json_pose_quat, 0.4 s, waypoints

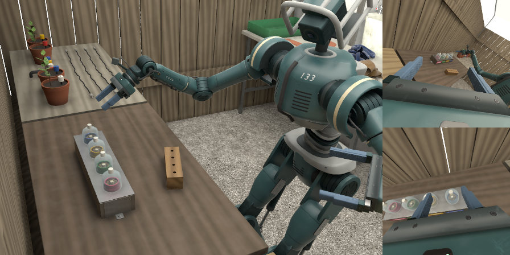R 679 -353 222, 83 3 -56, 4 -100 0, 70. L 368 434 359, 63 -78 -7, -72 -61 32, 110. Base. Camera 925 881 825, -39 -78 -50, -90 42 4
{"right": {"position": [0.679, -0.353, 0.222], "rotation": [0.007, -0.883, -0.017, -0.468], "gripper": 0.070}, "left": {"position": [0.368, 0.434, 0.359], "rotation": [0.389, 0.702, -0.205, 0.560], "gripper": 0.110}, "base": [0.000, 0.000, 0.000]}

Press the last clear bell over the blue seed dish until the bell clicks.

{"right": {"position": [0.598, -0.343, 0.251], "rotation": [0.013, -0.891, -0.016, -0.454]}}
